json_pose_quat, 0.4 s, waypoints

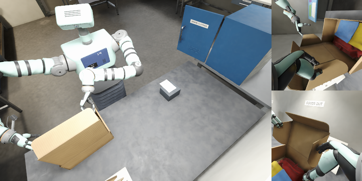R 411 -472 258, 10 57 -82, 94 22 26, 75, tips 13 -4 104, 18 83 105, 3 83 105. L 430 -183 281, 67 13 -73, -19 98 0, 0, tips 13 -33 103, 17 -43 105, 3 -44 104. Base. Camera 884 -138 925, -54 28 -79, 54 84 -7
{"right": {"position": [0.411, -0.472, 0.258], "rotation": [0.135, -0.564, -0.769, -0.269], "gripper": 0.075, "thumb": [0.013, -0.004, 0.104], "index": [0.018, 0.083, 0.105], "middle": [0.003, 0.083, 0.105]}, "left": {"position": [0.430, -0.183, 0.281], "rotation": [0.368, -0.086, 0.925, 0.037], "gripper": 0.000, "thumb": [0.013, -0.033, 0.103], "index": [0.017, -0.043, 0.105], "middle": [0.003, -0.044, 0.104]}, "base": [0.000, 0.000, 0.000]}

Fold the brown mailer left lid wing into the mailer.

{"right": {"position": [0.389, -0.473, 0.243], "rotation": [0.136, -0.563, -0.769, -0.268], "index": [0.017, 0.083, 0.105]}, "left": {"position": [0.406, -0.187, 0.265], "rotation": [0.445, -0.091, 0.890, 0.035], "thumb": [0.016, -0.056, 0.092], "index": [0.015, -0.025, 0.095], "middle": [0.004, -0.038, 0.100]}}
